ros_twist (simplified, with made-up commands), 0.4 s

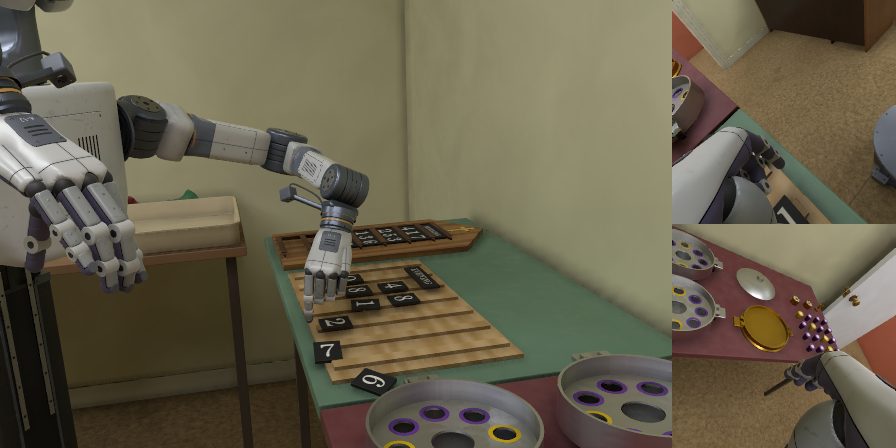R 516 -353 323, 0 0 -100, 100 0 0, 96, tips 15 -12 123, 21 106 124, 4 106 125, -13 107 122, -28 104 102. L 438 219 62, -20 5 -98, -25 96 11, 45, tips 15 -6 125, 15 -88 125, 6 -43 74, -10 -40 66, -21 -39 60. Base. Camera 959 -744 488, -43 87 -25, 90 43 -5

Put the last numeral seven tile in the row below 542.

right_twist: {linear: {x: 0.000, y: 0.000, z: 0.000}, angular: {x: 0.00, y: 0.00, z: 0.00}}
right_gripper: {position: 0.096}
right_thumb: {thumb_x: 0.000, thumb_y: 0.000, thumb_z: 0.000}
right_index: {index_x: 0.000, index_y: 0.000, index_z: 0.000}
right_middle: {middle_x: 0.000, middle_y: 0.000, middle_z: 0.000}
right_ring: {ring_x: 0.000, ring_y: 0.000, ring_z: 0.000}
right_little: {little_x: 0.000, little_y: 0.000, little_z: 0.000}
left_twist: {linear: {x: 0.098, y: -0.173, z: -0.035}, angular: {x: 0.10, y: 0.04, z: 0.50}}
left_gripper: {position: 0.045}
left_thumb: {thumb_x: 0.000, thumb_y: 0.000, thumb_z: 0.000}
left_index: {index_x: 0.000, index_y: 0.000, index_z: 0.000}
left_middle: {middle_x: 0.000, middle_y: 0.000, middle_z: 0.000}
left_ring: {ring_x: 0.000, ring_y: 0.000, ring_z: 0.000}
left_little: {little_x: 0.000, little_y: 0.000, little_z: 0.000}
cmd_vel: {linear: {x: 0.000, y: 0.000}, angular: {z: 0.000}}
